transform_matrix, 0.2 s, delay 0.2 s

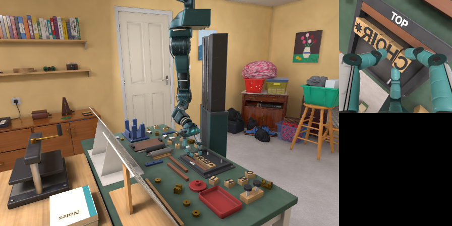R 47 265 47, -21 38 -90, 33 -84 -44, 36, tips 0 -26 153, 23 13 153, -23 13 152. Base. Camera 285 1223 526, -10 -96 -26, -99 11 -3
matrix: 0.921 0.326 -0.213 0.047 0.386 -0.838 0.385 0.265 -0.053 -0.437 -0.898 0.047; gripper: 0.036; thumb: 0.000 -0.026 0.153; index: 0.023 0.013 0.153; middle: -0.023 0.013 0.152
base: 0.000 0.000 0.000

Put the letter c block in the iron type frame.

matrix: 0.921 0.327 -0.214 0.045 0.387 -0.838 0.385 0.269 -0.053 -0.437 -0.898 0.038; gripper: 0.022; thumb: 0.000 -0.026 0.152; index: 0.015 0.008 0.150; middle: -0.016 0.009 0.150
